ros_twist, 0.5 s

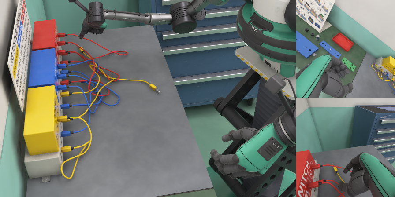R 446 -593 147, 39 -40 -83, -73 -69 -1, 13, tips 15 27 125, 15 67 125, 6 44 74, -9 40 66, -21 39 60. L 422 304 318, 14 -81 -57, -81 -42 40, 25, tips 15 -26 124, 21 -67 126, 4 -67 125, -12 -68 122, -27 -69 109. Base. Camera 805 795 939, -32 -71 -62, -90 43 -3

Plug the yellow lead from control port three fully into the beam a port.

right_twist: {linear: {x: -0.080, y: -0.211, z: -0.017}, angular: {x: 0.00, y: -0.02, z: -0.28}}
right_gripper: {position: 0.013}
right_thumb: {thumb_x: 0.000, thumb_y: 0.000, thumb_z: 0.000}
right_index: {index_x: 0.000, index_y: 0.000, index_z: 0.000}
right_middle: {middle_x: 0.000, middle_y: 0.000, middle_z: 0.000}
right_ring: {ring_x: 0.000, ring_y: 0.000, ring_z: 0.000}
right_little: {little_x: 0.000, little_y: 0.000, little_z: 0.000}
left_twist: {linear: {x: 0.000, y: 0.000, z: 0.000}, angular: {x: 0.00, y: 0.00, z: 0.00}}
left_gripper: {position: 0.026}
left_thumb: {thumb_x: 0.000, thumb_y: 0.000, thumb_z: 0.000}
left_index: {index_x: 0.000, index_y: 0.000, index_z: 0.000}
left_middle: {middle_x: 0.000, middle_y: 0.000, middle_z: 0.000}
left_ring: {ring_x: 0.000, ring_y: 0.000, ring_z: 0.000}
left_little: {little_x: 0.000, little_y: 0.000, little_z: 0.000}
cmd_vel: {linear: {x: 0.000, y: 0.000}, angular: {z: 0.000}}
